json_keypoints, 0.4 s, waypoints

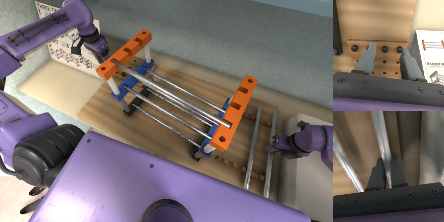R 361 -380 36, 0 0 -100, -9 -100 0, 15. L 460 459 174, 0 0 -100, 23 97 0, 49. Base. Head 20 64. Camera 108 21 633, 41 15 -90, 34 -94 0
{"right": {"points": [360.6, -380.2, 155.8, 362.3, -362.9, 35.8, 359.3, -397.7, 35.8]}, "left": {"points": [459.8, 458.9, 294.4, 467.8, 492.0, 174.3, 451.7, 425.2, 174.5]}, "base": [0.0, 0.0, 0.000], "head": [0.349, 1.115]}

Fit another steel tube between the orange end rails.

{"right": {"points": [360.6, -379.8, 177.7, 361.5, -369.9, 57.7, 360.0, -389.8, 57.7]}, "left": {"points": [459.7, 459.0, 294.3, 467.7, 492.1, 174.2, 451.6, 425.4, 174.4]}}
